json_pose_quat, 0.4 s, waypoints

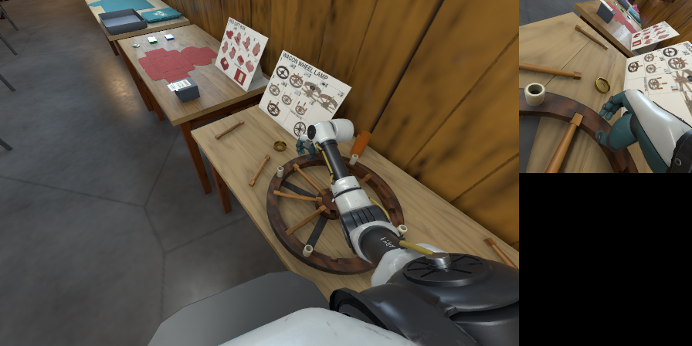R 564 -406 870, -2 -1 -100, 99 16 -2, 27, tips 15 26 124, 24 68 125, 7 68 125, -10 40 66, -21 39 59. Base. Camera 68 -31 1503, 58 -21 -78, -34 -94 0
{"arm": {"position": [0.564, -0.406, 0.870], "rotation": [0.005, -0.649, -0.760, 0.009], "gripper": 0.027, "thumb": [0.015, 0.026, 0.124], "index": [0.024, 0.068, 0.125], "middle": [0.007, 0.068, 0.125], "ring": [-0.010, 0.040, 0.066], "little": [-0.021, 0.039, 0.059]}, "base": [0.000, 0.000, 0.000]}

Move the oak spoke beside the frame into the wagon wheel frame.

{"arm": {"position": [0.596, -0.258, 0.868], "rotation": [0.002, -0.433, -0.902, 0.001], "index": [0.024, 0.067, 0.125], "middle": [0.007, 0.067, 0.125], "ring": [-0.010, 0.040, 0.065]}}
